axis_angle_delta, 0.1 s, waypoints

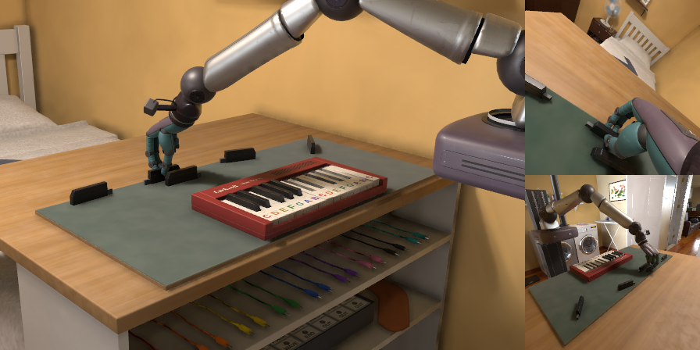R 746 270 38, 0 1 -100, 100 -3 0, 6, tips 15 37 124, 24 58 125, 6 58 125, -10 40 62, -21 40 56. Base. Camera -355 1107 496, 65 -69 -32, -72 -69 3

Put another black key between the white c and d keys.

position: 0.0 0.0 0.1; rotation: -0.33 -0.07 -0.94 0.5; gripper: 0.0; thumb: 0.1 1.1 -0.4; index: -0.1 -0.5 -0.2; middle: 0.0 -0.5 -0.2; ring: 0.0 0.0 -0.2; little: 0.1 0.0 0.0
base: 0.0 0.0 0.0
